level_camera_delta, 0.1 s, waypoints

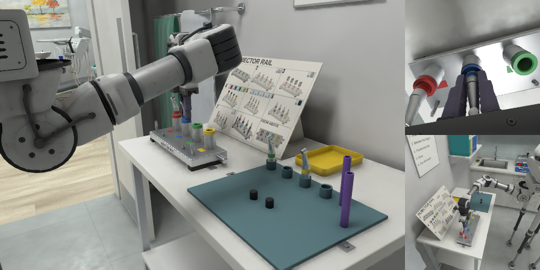R -66 269 1022, 0 100 0, 47 0 -88, 17. Base. Camera 370, -1 32 95, 100 5 0

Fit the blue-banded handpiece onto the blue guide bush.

R500501500500500500517 B500500500
